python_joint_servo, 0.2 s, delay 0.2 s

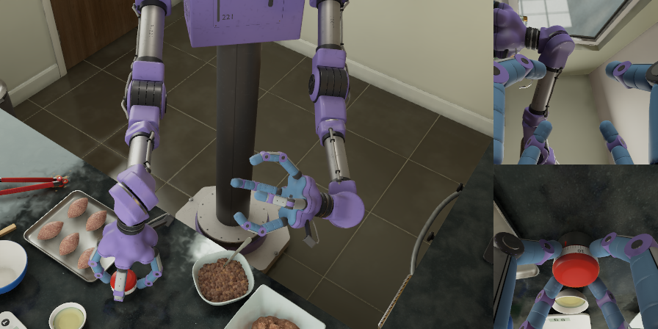R joints 56 10 49 37 -121 46, 782 -422 52, 11 -19 -97, 96 -22 15, 57, tips 0 -38 178, 38 0 178, 0 39 178, -39 -1 178. L joints 53 -11 32 -104 104 -78, 729 -120 263, -4 -91 42, 80 22 55, 110, tips 0 65 179, 64 0 179, 0 -65 179, -64 0 178. Camera 1523 -326 1213, -67 16 -73, 19 98 4
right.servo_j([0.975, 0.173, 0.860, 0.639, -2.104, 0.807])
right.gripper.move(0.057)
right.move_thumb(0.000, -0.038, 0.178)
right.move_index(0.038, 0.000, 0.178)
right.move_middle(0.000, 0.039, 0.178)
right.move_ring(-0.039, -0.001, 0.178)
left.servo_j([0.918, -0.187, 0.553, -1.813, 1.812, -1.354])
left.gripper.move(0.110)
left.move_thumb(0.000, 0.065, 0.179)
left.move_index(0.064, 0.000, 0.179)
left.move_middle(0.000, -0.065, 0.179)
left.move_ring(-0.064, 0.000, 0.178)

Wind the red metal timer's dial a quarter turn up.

right.gripper.move(0.071)
right.move_thumb(0.000, -0.047, 0.178)
right.move_index(0.047, 0.000, 0.179)
right.move_middle(-0.001, 0.047, 0.179)
right.move_ring(-0.048, 0.000, 0.179)
left.servo_j([0.917, -0.187, 0.555, -1.813, 1.812, -1.354])
left.move_thumb(0.000, 0.065, 0.178)
left.move_middle(0.000, -0.065, 0.178)
left.move_ring(-0.064, 0.000, 0.179)
